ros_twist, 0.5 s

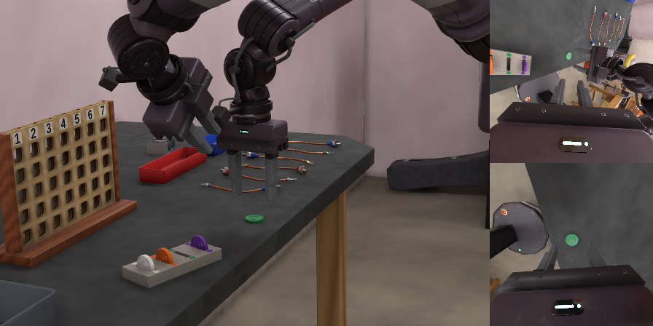R 490 134 54, 0 0 -100, 100 2 0, 54. L 475 286 179, 0 -70 -72, 0 -72 70, 24. Camera -172 1236 439, 51 -82 -25, -86 -52 -3

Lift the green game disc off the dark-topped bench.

right_twist: {linear: {x: 0.002, y: 0.000, z: -0.005}, angular: {x: -0.01, y: 0.01, z: -0.02}}
right_gripper: {position: 0.054}
left_twist: {linear: {x: 0.002, y: -0.003, z: -0.002}, angular: {x: -0.01, y: 0.01, z: 0.00}}
left_gripper: {position: 0.024}
